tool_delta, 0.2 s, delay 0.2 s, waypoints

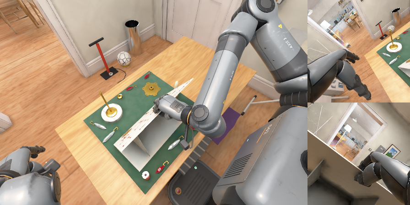R 2 508 281, -37 87 32, -66 -49 57, 0, tips 17 38 123, 24 51 124, 6 52 124, -13 51 121. L -305 416 61, 0 100 0, 72 1 -69, 96, tips 17 13 122, 29 -106 123, 6 -107 125, -18 -107 121. Camera 762, -3 84 54, 100 3 0

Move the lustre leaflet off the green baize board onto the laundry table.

R500537506516500500501t504529487i499485492m500493496r500496498 L500500500499500501500
